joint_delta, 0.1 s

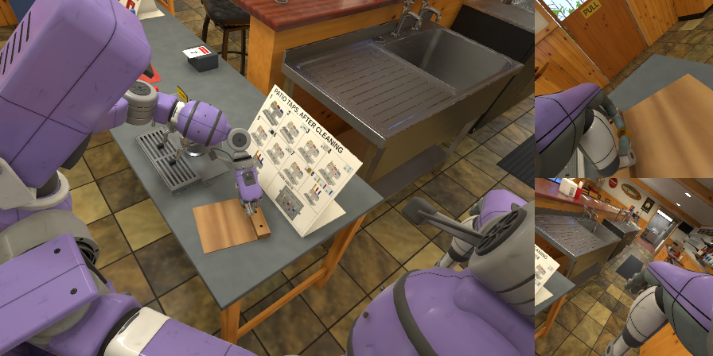R joints 121 62 -25 76 72 -106 -2, 498 -454 521, 21 7 -97, 97 12 22, 96, tips 15 -12 123, 21 106 124, 4 106 125, -12 107 122. L joints 104 25 -99 70 126 -55 -77, 518 5 46, -2 -8 -100, 24 97 -8, 4, tips 18 -32 106, 18 -59 108, 7 -44 68, -10 -42 60. Torso joints 415. Base. Camera 147 -443 857, 47 47 -75, 78 -61 10

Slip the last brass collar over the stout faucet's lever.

R494502501503502502501500 L559620465662466595657497t500498499i501503498m500500500r500500500 T501 B500500500
